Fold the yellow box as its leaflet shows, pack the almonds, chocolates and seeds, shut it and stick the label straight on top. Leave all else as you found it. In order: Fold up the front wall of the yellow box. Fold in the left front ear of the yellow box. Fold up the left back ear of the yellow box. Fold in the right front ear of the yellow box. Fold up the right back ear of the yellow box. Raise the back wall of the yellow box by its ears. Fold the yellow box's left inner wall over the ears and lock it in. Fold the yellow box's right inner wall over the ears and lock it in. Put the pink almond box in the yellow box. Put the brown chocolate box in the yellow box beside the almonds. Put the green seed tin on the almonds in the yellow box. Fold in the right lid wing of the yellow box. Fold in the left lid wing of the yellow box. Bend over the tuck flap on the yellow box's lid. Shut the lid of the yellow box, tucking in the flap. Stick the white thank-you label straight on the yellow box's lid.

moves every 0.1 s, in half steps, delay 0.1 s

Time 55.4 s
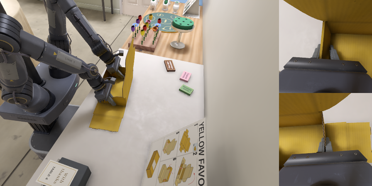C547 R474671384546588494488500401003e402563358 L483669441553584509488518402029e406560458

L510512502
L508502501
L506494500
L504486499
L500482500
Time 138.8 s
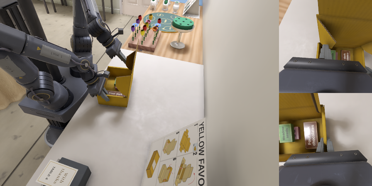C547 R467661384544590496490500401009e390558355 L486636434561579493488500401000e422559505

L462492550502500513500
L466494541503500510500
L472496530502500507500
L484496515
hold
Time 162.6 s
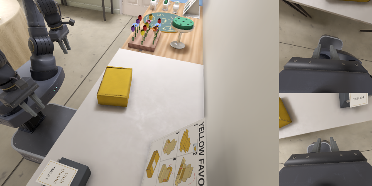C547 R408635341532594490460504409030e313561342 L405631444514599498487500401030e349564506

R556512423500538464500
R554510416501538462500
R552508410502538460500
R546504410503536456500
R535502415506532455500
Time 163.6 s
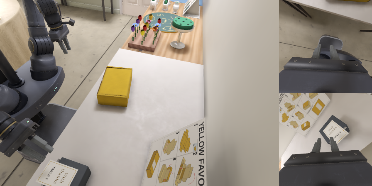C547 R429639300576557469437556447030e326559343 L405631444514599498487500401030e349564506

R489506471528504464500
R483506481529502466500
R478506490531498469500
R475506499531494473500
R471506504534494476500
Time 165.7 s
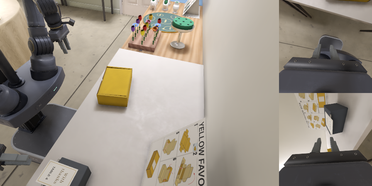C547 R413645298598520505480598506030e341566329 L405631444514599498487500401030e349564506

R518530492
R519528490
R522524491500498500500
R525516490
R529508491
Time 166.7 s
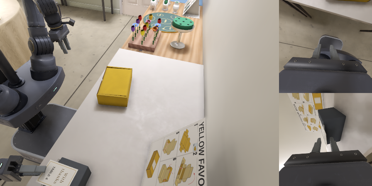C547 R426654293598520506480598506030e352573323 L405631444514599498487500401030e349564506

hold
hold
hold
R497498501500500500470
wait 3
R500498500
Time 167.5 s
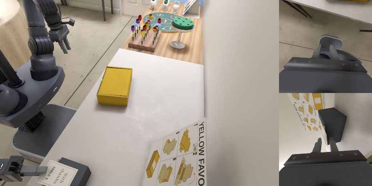C547 R426654293598520506480598506019e352573323 L405631444514599498487500401030e349564506

hold
hold
hold
R497492501 L525502494
R497480501 L556502486501500503500
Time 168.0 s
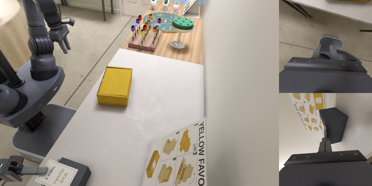C547 R426653293598519506481598506000e352573323 L405632444514599498487500401030e351563505

R496464501 L582504481501498504500
R495456502 L597506478501498504500
R495448502 L604506477501498504500
R495448507 L606506477501498504500
R500452523 L604506478499498504500
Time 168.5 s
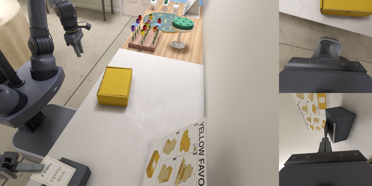C547 R426644293598520506480598506000e346568328 L427633438509600499489500401030e367559494

R507460545501498498500 L606506477499498504500
R519476571501496498500 L607504475501498504500
R530492588500494500500 L603504476
R534496600498494499500 L605506475501498503500
R533498597498494499500 L604506477501498504500
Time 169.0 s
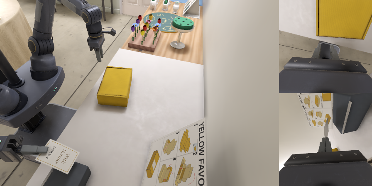C547 R429636307598519509480598506000e338563335 L455635432504600500490500400030e391562479

R533498597500494500500 L604506477501498504500
R534500598500494500500 L600506477499498502500
R534498600500494500500 L577504481499500502500
R534500600500494500500 L549500488
R531498596500494500500 L521498495
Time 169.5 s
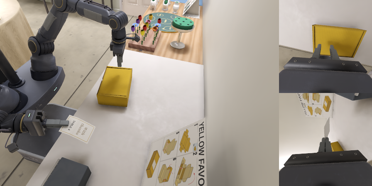C547 R439636333597519513480598505000e338561338 L481637426500600500492500400030e413576464

R533498597e534498519
R533498595500496500500e541498521 L499498502
R534498598500494500500e545500523 L499498502500498500500
R533500595500494500500e546502525
R533500595500494500500 L498500499500500500500
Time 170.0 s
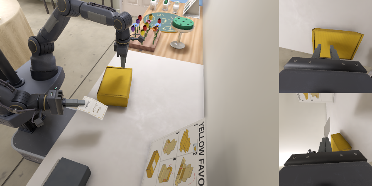C547 R448636359596520518479598504000e347561343 L484636425500600500492500400030e415578463

R533498597500494500500
R533498595 L497498501
R533498597501496498500
R531498595501494498500
R531498595500494500500e544508554
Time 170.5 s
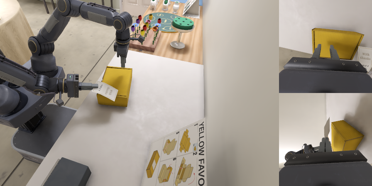C547 R458637387595519523480598503000e361562355 L484637425500600500492500400030e415578462

R532500593500494500500e542508560
R528506585
R522512568500496500500
R511520540
R500526513
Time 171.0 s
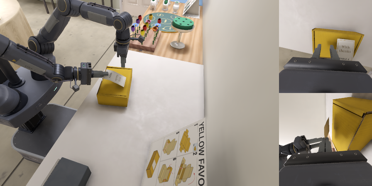C547 R466638407594520527479598502000e370565367 L484637425500600500492500400030e415578463

R496518501
hold
hold
R496504499 L497504486
R497510497 L495510473
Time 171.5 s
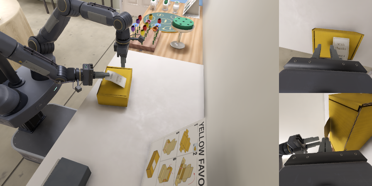C547 R466642409594520527479598502000e373566368 L484637425500600500492500400030e415578463

R495518496500498500500 L494516459
R492522499 L494520453
R492522499 L493522449
R494520500 L493522450
R493522502 L494526453
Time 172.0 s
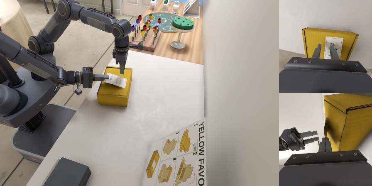C547 R465647409594520528479598502000e376569369 L483641415500600500492500400030e417581457

R494518500 L495530460
R496510501 L496536477
L497540490
L496536499
R498498499 L498526499
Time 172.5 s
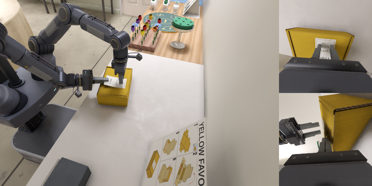C547 R464651409594520528479598502000e379570369 L482650406500600500492500400030e418584452

L499516502
L497510501
hold
L497508501
hold
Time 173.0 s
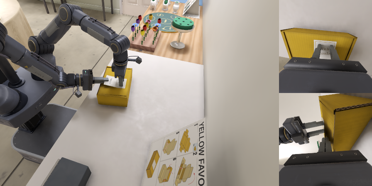C547 R464650409594520528479598502000e379571369 L482654406500600500492500400030e419584452

hold
R498498499498500499510
R498498499498500499509
hold
hold
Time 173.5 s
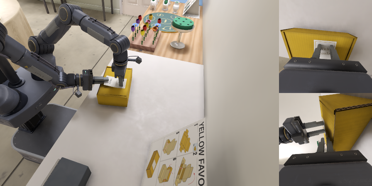C547 R464650409594519528480598501010e379571369 L482654406501600500492500400030e419584452

hold
R498498499
R496496499
R491494497
R484494496
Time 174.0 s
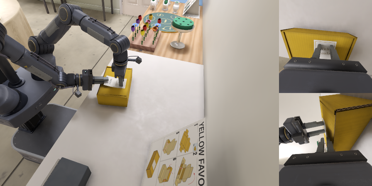C547 R464650409594520528479598501008e379570369 L482654406501600500492500400030e419584452

R480494497
R475492493
R472490490
R471488474
R476482455e469484469
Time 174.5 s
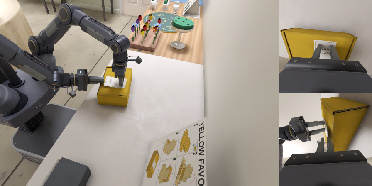C547 R458648406594520528479598501008e375568367 L482654406501600500492500400030e419584452

R480478439e461482460 L497502501
R480476433 L497492501
R485482448 L486486503
R493488474 L463486503
L454496504
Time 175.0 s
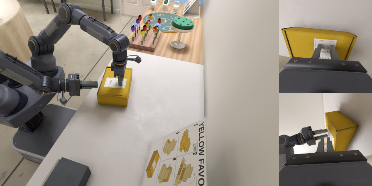C547 R453644392594520528479598501008e366564357 L480652406500600500492500400030e418584452

L462506505
L478512503
R498500499 L489516502
L496512501
hold
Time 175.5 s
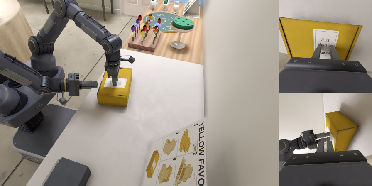C547 R453643392594520528479598501008e365564356 L474654407501600500492500400030e414578455

L497502501
L493490502
L477484504
L454486504
L447498504
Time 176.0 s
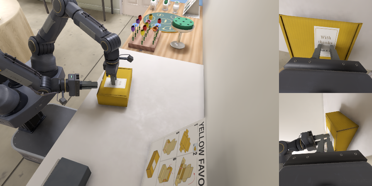C547 R453644392594520528479598501008e365564356 L471652407500600500492500400030e413577456

L465510502
L484516503
L496514501
L497510501
hold
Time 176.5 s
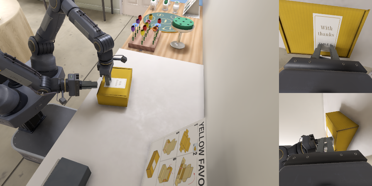C547 R453643392594520528479598501008e365564356 L464654408500600500492500400030e409573459

hold
R502494490500500500540 L497494501
R503490480500500500540 L499478504
R505484470500500500540 L499456521
R505482463501500498540 L497440542
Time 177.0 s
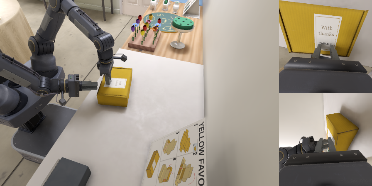C547 R454642388594520528479598501031e363563354 L464650409500600500492500400030e407572460

R506480462500500500529 L497434565
R506482460 L496432581
R506482460 L494432592
R506482462 L495434590
R505484468 L498442576
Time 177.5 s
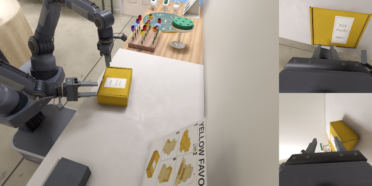C547 R456638378594520528479598501060e358563349 L464634428500600500492500400030e400567471

R503488475 L498456557
R501494485 L498476533
L498492512
hold
L498498499
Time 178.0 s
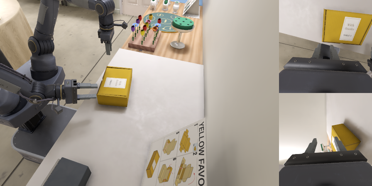C547 R457636374594520528479598501060e355562346 L464627438500600500492500400030e395564477

hold
hold
hold
R497498501
hold
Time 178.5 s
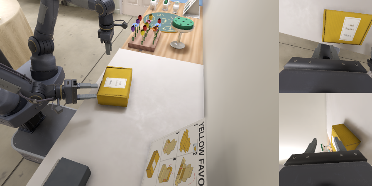C547 R457636374594520528479598501060e355562346 L464627438500600500492500400030e395564477

hold
hold
hold
hold
hold
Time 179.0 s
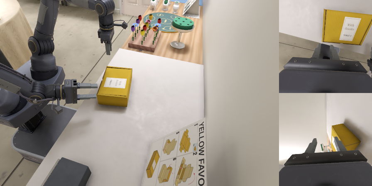C547 R457636374594520528479598501060e355562346 L464627438500600500492500400030e395564477

done
